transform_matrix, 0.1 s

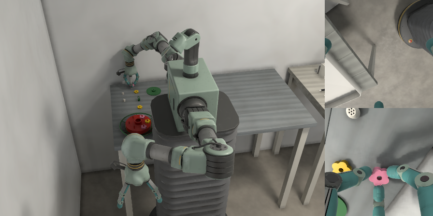R 253 -746 33, -1 0 -100, -9 -100 0, 27, tips 0 -21 147, 19 11 147, -19 11 146. L 303 421 317, 0 0 -100, 0 -100 0, 142, tips 0 82 147, 71 -41 147, -71 -41 147. Base. Camera 323 1262 1352, -11 -79 -61, -99 15 -2
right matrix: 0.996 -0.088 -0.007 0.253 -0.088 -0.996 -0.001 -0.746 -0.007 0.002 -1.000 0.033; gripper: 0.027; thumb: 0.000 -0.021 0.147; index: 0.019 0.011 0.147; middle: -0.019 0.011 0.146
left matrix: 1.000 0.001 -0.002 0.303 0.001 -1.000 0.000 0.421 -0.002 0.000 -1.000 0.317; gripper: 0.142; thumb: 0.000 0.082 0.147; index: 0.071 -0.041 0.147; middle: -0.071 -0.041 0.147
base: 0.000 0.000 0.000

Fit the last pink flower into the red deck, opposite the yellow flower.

right matrix: 0.996 -0.088 -0.006 0.254 -0.088 -0.996 0.000 -0.744 -0.006 0.000 -1.000 0.034; gripper: 0.012; thumb: 0.000 -0.017 0.145; index: 0.015 0.008 0.145; middle: -0.015 0.008 0.145
left matrix: 1.000 0.000 -0.003 0.303 0.000 -1.000 0.000 0.421 -0.003 0.000 -1.000 0.317
